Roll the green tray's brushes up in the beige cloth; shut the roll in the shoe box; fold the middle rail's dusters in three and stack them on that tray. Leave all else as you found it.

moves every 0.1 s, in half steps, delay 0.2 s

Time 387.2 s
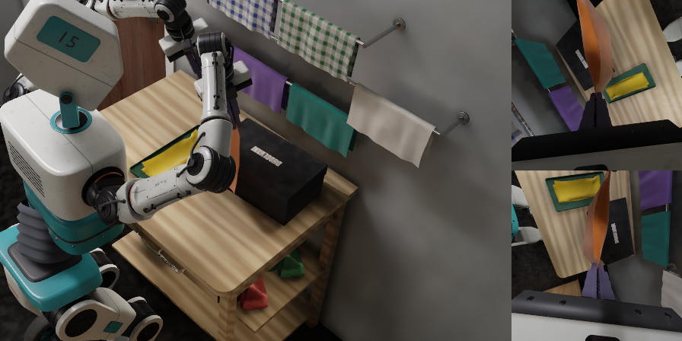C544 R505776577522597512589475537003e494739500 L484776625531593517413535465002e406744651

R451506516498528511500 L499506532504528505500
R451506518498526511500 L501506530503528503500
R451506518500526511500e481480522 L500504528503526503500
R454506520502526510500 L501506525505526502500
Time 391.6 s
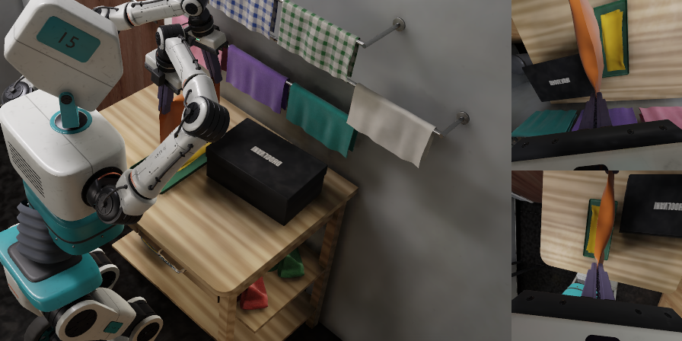C544 R458796610490599513573516434003e490734531 L494797649523597503428515568003e411761661

R504518494496500500500 L506518498502500506500
R502516495497500499500 L506516498501500504500
R501514497497500499500 L504516499
R500514500497500499500 L500516500503500501500
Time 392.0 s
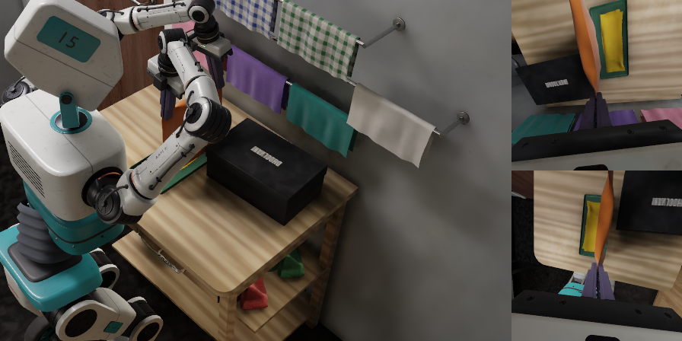C544 R459800609490599509573513434003e491735532 L495801649520598505428511568003e414763659

R499514503 L497516503
R495512504e495498504 L495514504
R492512507e492496507 L492512507
R488512509 L487510511
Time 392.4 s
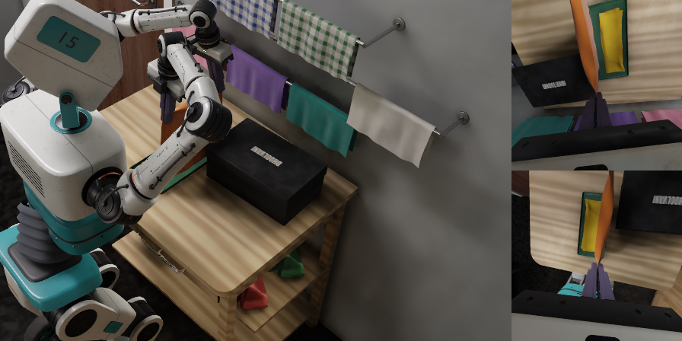C544 R459803609491599508573512433003e491735533 L495804649519598506428510568003e413764661

R485512512 L485512512
R486512514 L486512514
R484512515 L484512515
R482512515 L482512515
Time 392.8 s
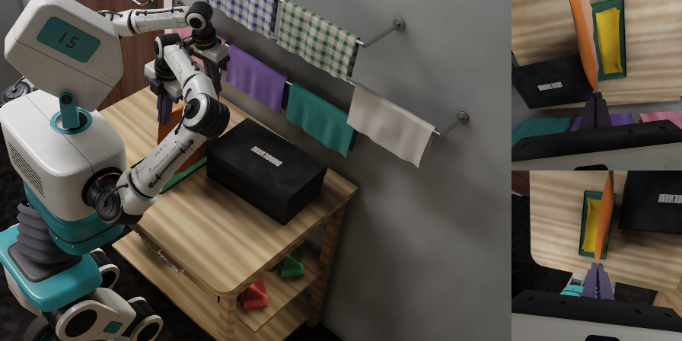C544 R456805611491599508574512433003e490735536 L492807652519598506427510568003e410766664

R479512519 L481514518
R478514521 L480514520
R478514521 L478514521
R478514521 L477514519
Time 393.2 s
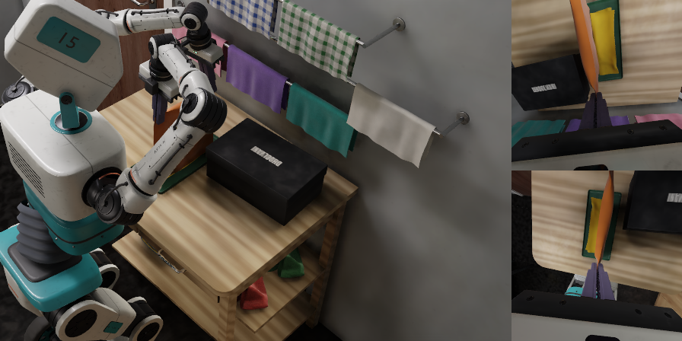C544 R452808615491599508574512433003e488735541 L488809655520598506428510568003e406768669

R479514519e485498523 L477514519e475504518
R479514519e484496521 L479514519
R479514519e487500522 L479514519
R481514518e489502521 L481514518
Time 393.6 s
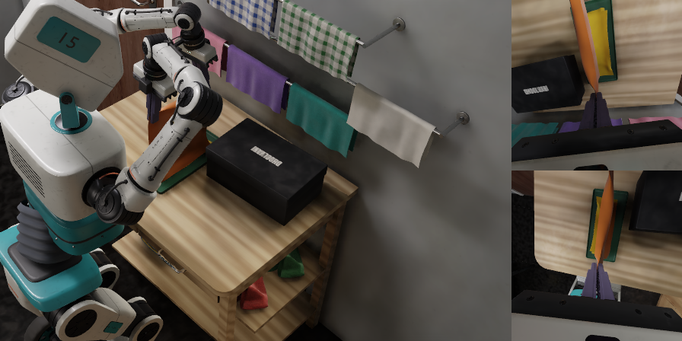C544 R447811619491599508574512433003e485735547 L483813660519598506427510568003e401770673

R481514518 L482514520
R481514518 L481514518
R481514518 L480516516
R480516516 L480516516
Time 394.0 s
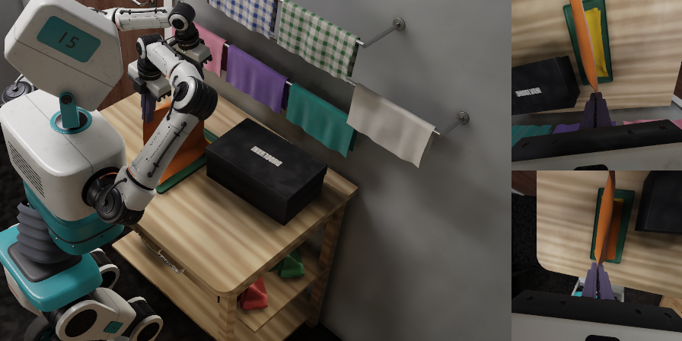C544 R443814623491599508574512433003e482735552 L479816664519598506428510568003e396772676

R482516515 L480514516
R483514517 L483514517
R483514517 L483516517
R482516515 L482516515
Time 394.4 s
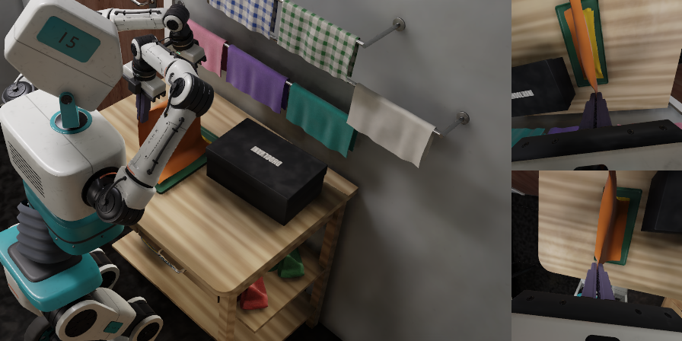C544 R439818627491599508574512433003e480737556 L475819667519598506428510568003e391774679

R482516515 L482514515
R484516515e483502517 L484514515
R485514516 L484516515
R486514514 L484516515
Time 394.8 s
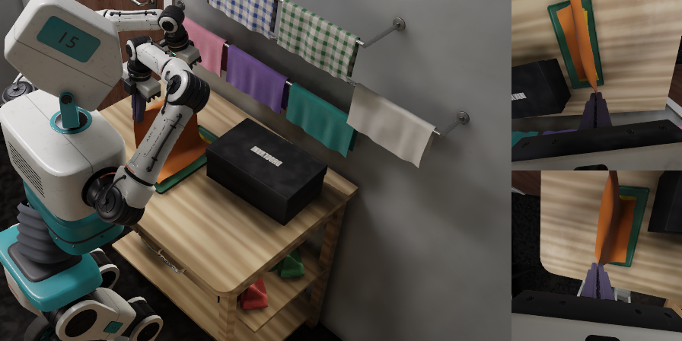C544 R435821630491599508574512433003e477738561 L471822670519598506427510568003e387777681

R490508508
hold
L499500498
R500500500
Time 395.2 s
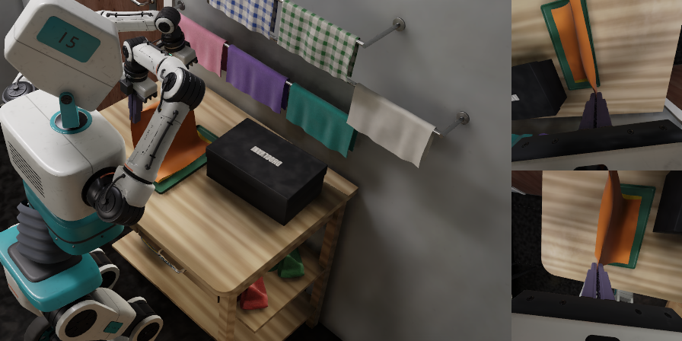C544 R433823632491599508574512433003e475739563 L469824672519598506428510568003e385778682

hold
hold
hold
hold
